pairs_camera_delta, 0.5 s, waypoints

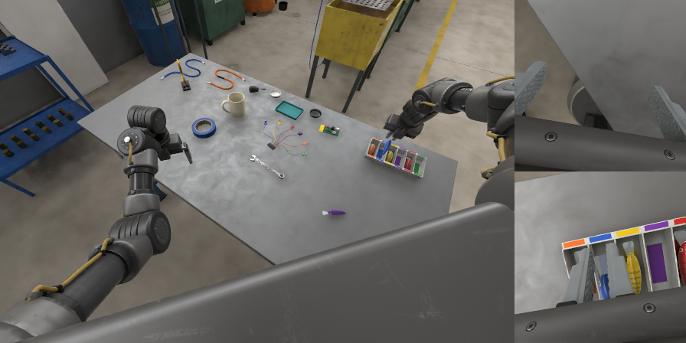R 560 -146 858, 19 24 95, 87 42 -27, 15. L -302 -29 743, 0 55 84, 97 -22 14, 110. Base. Camera 723, 0 -55 -84

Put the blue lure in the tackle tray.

R: position x=-1 y=+12 z=+19 rotation rx=+0.0 ry=+0.1 rz=+0.1 grip=-7 | L: position x=+0 y=+0 z=+0 | base forward=+0 left=+0 turn_left=+0.0
